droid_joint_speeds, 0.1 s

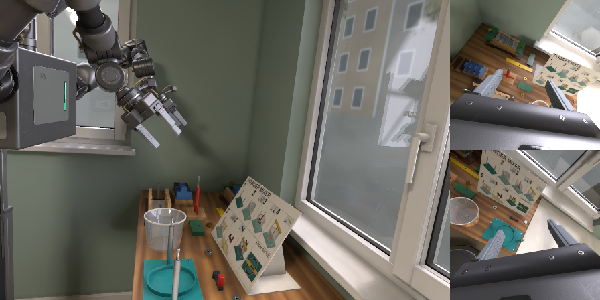R joints 132 24 -122 140 -59 -29 -37, 510 -154 464, 69 16 -70, 65 -58 50, 90. L joints 139 47 -133 140 -70 -27 18, 509 366 464, 69 16 -71, 34 -93 13, 90. Torso joints 875. Base. Camera 616 -981 580, 8 98 -16, 99 -6 10

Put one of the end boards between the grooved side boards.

[-0.03, 0.07, 0.00, -0.03, 0.03, 0.00, -0.10, 0.18, -0.04, -0.05, 0.01, -0.05, 0.02, 0.00, 0.00, 0.19, 0.000, -0.086, -0.001, 0.24]
